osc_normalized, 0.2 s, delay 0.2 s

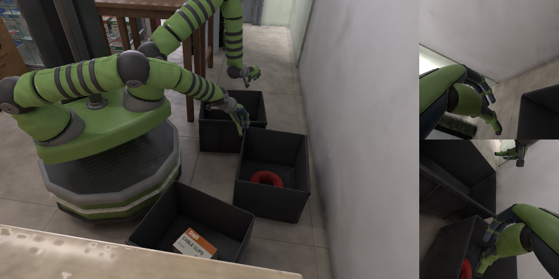R 332 512 320, 39 17 -90, -46 89 -4, 44, tips 15 11 146, 23 70 144, 6 70 143. L 38 821 333, -45 39 -80, -14 -92 -37, 37, tips 15 -15 146, 23 -67 143, 7 -67 144. Camera 996 -158 1116, -59 43 -68, 58 81 0

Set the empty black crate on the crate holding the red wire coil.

[-0.122, 0.096, -0.029, 0.038, -0.040, 0.111, 0.26, 0.000, 0.000, 0.000, 0.000, 0.000, 0.000, 0.000, 0.000, 0.000, -0.119, -0.070, -0.036, -0.013, 0.026, 0.198, 0.37, 0.000, 0.000, 0.000, 0.000, 0.000, 0.000, 0.000, 0.000, 0.000]
